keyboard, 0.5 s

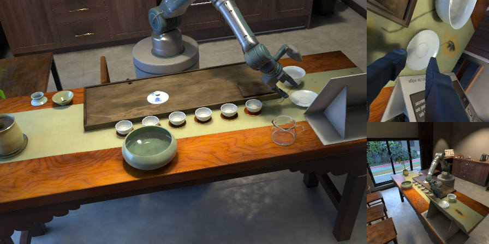R 387 912 1379, 65 72 26, 67 -70 25, 38. Base. Camera 977, -4 61 79, 100 6 0

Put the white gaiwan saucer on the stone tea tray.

> d1 f11
